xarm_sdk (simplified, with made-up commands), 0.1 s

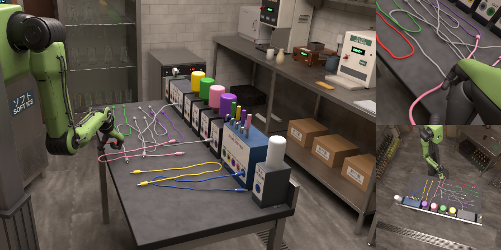R 399 -198 41, -7 29 -96, 80 -55 -23, 29, tips 16 17 107, 16 78 108, 7 44 74, -10 40 66. Base. Camera -915 -827 845, 89 19 -42, 22 -97 4
arm.set_servo_cartesian([398.9, -198.3, 41.4, -166.6, -11.0, 53.1])
arm.set_gripper_position(257)
arm.move_thumb(15.8, 16.7, 106.6)
arm.move_index(15.9, 77.7, 107.6)
arm.move_middle(6.6, 43.9, 74.0)
arm.move_ring(-9.7, 39.9, 66.3)
base.move(0.0, 0.0, 0.0)

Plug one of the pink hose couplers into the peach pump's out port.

arm.set_servo_cartesian([400.3, -198.4, 63.3, -166.6, -11.1, 53.1])
arm.set_gripper_position(260)
arm.move_thumb(15.8, 16.6, 106.4)
arm.move_index(15.9, 77.8, 107.5)
arm.move_middle(6.6, 43.9, 74.1)
arm.move_ring(-9.7, 39.9, 66.4)
